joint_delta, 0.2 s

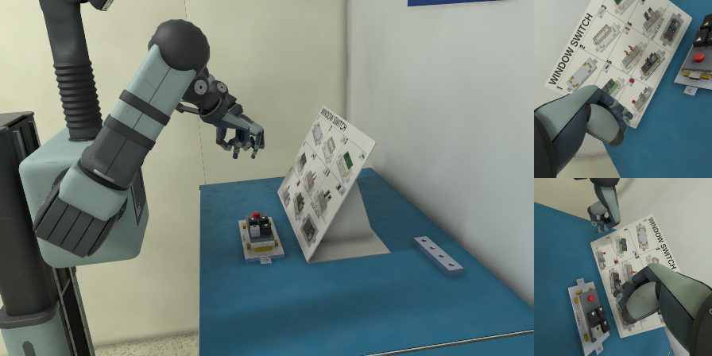R joints 142 -5 92 107 69 -10 2, 340 141 212, 0 -1 -100, 87 49 0, 0, tips 18 37 68, 14 41 104, 5 36 62, -9 34 56. L joints 157 84 55 127 78 -9 -63, 401 328 150, 0 0 -100, -94 35 0, 0, tips 18 -37 68, 15 -40 104, 5 -37 62, -8 -34 55. Torso joints 664. Base. Camera 284 -854 517, 12 93 -35, 99 -15 -6

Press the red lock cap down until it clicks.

Rt501501500i500501500m500500500r500500500 L500501500501500500500500t500499503i499497501m500500501r500500500 B500500500
